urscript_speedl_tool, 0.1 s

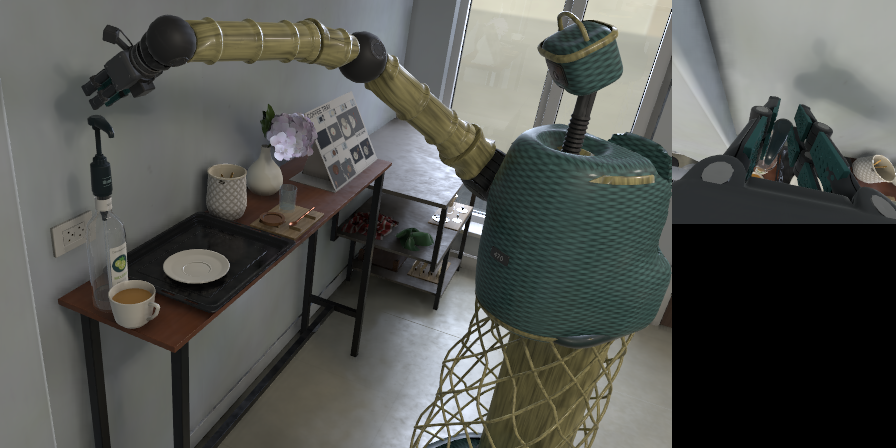R -437 353 1187, -72 58 39, 47 0 88, 22. Base. Camera 1878, 4 45 89, 100 -10 0

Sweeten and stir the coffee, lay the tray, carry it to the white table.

speedl(in_tool([0.008, 0.024, 0.086, 0.00, 0.00, 0.00]), a=5)
rq_move(255)
set_base([0.000, 0.000, 0.00])
